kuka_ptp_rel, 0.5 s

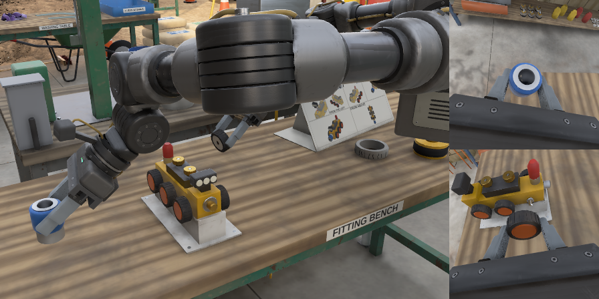R joints 78 22 -100 101 -25 -19 91, 552 56 966, 32 70 -63, 89 -45 -5, 54. L joints 108 65 -121 101 -63 -44 -15, 580 608 1049, 53 55 -65, 71 -70 0, 47. Torso joints 796. Base. Camera 54 1028 1448, 41 -81 -42, -89 -45 -1

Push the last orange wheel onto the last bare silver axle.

R: PTP_REL {A1 -13.21, A2 -3.05, A3 -0.91, A4 -10.55, A5 22.07, A6 1.62, A7 -16.70}
R: GRIP(44.8)
L: PTP_REL {A1 -0.11, A2 -0.07, A3 -0.03, A4 -0.05, A5 0.09, A6 -0.04, A7 0.03}
L: GRIP(37.0)
